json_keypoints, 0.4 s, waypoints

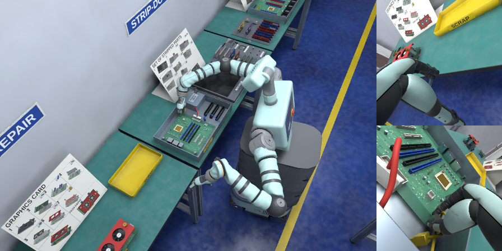R 602 10 26, 0 1 -100, 4 100 1, 2, tips 14 29 105, 13 49 106, 6 38 53. L 319 489 113, 0 0 -100, -87 -50 0, 81, tips 13 10 103, 18 -89 104, 3 -90 105. Base. Camera 81 1096 1511, 24 -54 -80, -94 -33 -6
{"right": {"points": [602.4, 9.6, 146.5, 601.9, -0.7, 26.4, 602.8, 21.2, 26.5], "thumb": [13.8, 28.8, 104.6], "index": [13.4, 48.8, 105.6], "middle": [5.8, 37.8, 53.2]}, "left": {"points": [319.5, 488.7, 232.7, 275.4, 463.6, 112.9, 362.5, 514.0, 112.6], "thumb": [12.7, 10.3, 103.3], "index": [17.8, -89.1, 104.3], "middle": [3.4, -89.5, 105.2]}, "base": [0.0, 0.0, 0.000]}

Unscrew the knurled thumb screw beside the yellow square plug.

{"right": {"points": [602.2, 11.4, 146.0, 592.2, -2.5, 26.1, 612.4, 22.9, 25.8], "thumb": [12.8, 22.0, 104.6], "index": [12.7, 56.4, 105.6], "middle": [4.8, 36.5, 61.9]}, "left": {"points": [319.3, 488.6, 232.7, 275.2, 463.6, 112.9, 362.3, 514.0, 112.5]}}
